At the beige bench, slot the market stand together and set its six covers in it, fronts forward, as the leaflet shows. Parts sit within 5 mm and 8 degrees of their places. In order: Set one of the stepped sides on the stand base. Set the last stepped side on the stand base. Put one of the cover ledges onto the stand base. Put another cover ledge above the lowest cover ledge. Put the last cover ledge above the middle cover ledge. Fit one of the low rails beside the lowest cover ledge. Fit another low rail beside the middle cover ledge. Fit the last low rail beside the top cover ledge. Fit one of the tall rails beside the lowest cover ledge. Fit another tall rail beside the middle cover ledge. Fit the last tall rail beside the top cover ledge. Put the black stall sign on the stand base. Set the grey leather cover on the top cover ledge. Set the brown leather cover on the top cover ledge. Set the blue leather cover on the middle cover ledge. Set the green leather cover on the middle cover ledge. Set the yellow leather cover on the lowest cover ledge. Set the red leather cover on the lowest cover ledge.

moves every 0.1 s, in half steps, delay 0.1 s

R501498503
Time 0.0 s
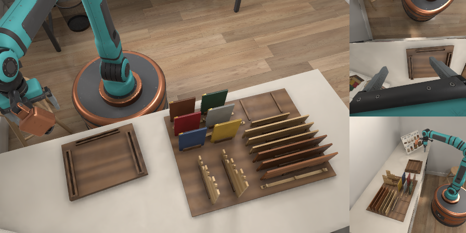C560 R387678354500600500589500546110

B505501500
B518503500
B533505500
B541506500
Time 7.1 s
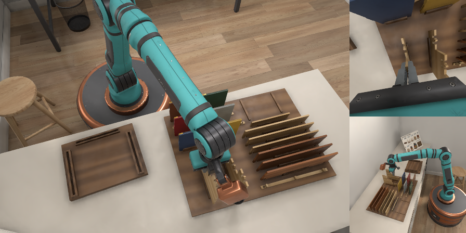C560 R520707318500600499597500525005

R439416506
R404432508
R379448511
R366464512500498500500
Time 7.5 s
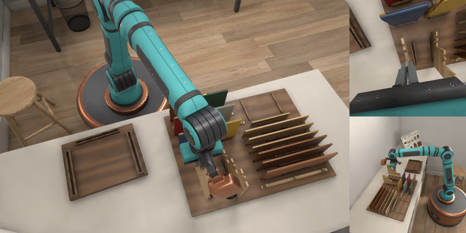C560 R508694319501600499597499525005

R358476514
R357484513501496503500
R357488513
R357490513499496502500
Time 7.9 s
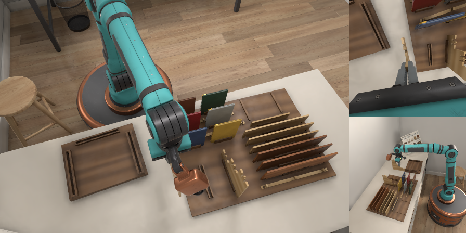C560 R486691321501600500596499527005

R354492514
R354494514499496502500
R354496514
R357498513499496502500
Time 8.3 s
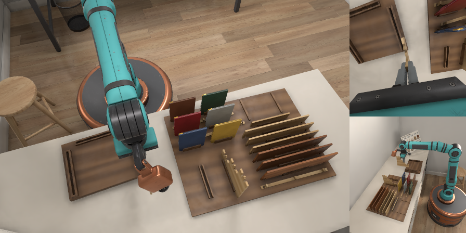C560 R466691322501600500596499528005

R357498513
R357498513499496502500
R356498515
R357500513
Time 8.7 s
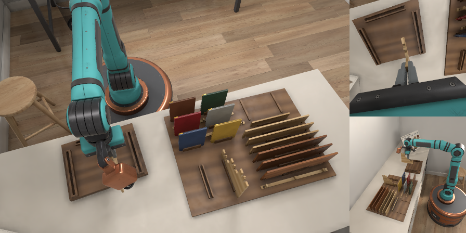C560 R440691324501600500595500530005

R357498513501498503500
R356500515500496500500
R356502515
R365516514
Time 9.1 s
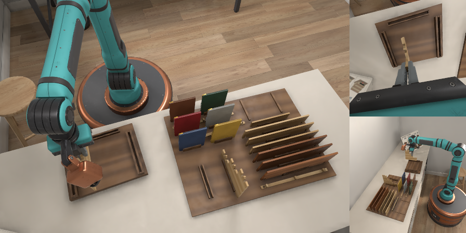C560 R420691326501600500595499532005

R381538512501498503500
R410558509
R442570505
R471560503
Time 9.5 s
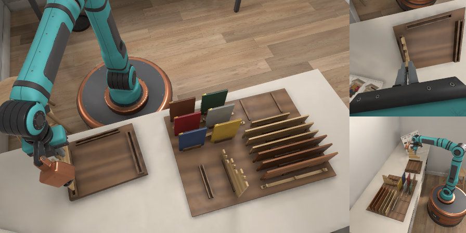C560 R402697327501600500595499533005

R488538502
hold
hold
hold
